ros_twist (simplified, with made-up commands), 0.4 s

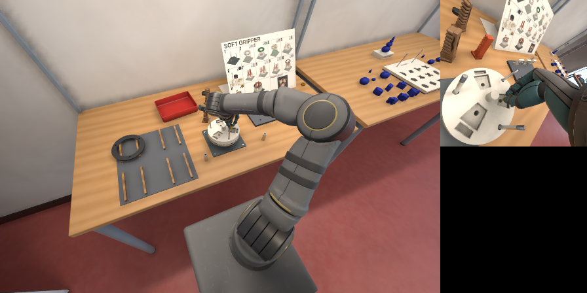R 485 -112 97, 0 0 -100, 49 -87 0, 2, tips 13 32 105, 18 44 105, 4 50 106. Base. Camera 8 130 664, 55 -22 -80, -38 -93 0

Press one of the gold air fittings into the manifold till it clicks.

twist: {linear: {x: 0.004, y: -0.001, z: -0.036}, angular: {x: -0.09, y: 0.13, z: 0.02}}
gripper: {position: 0.000}
thumb: {thumb_x: 0.000, thumb_y: 0.000, thumb_z: 0.000}
index: {index_x: 0.000, index_y: 0.000, index_z: 0.000}
middle: {middle_x: 0.000, middle_y: 0.000, middle_z: 0.000}
cmd_vel: {linear: {x: 0.000, y: 0.000}, angular: {z: 0.000}}
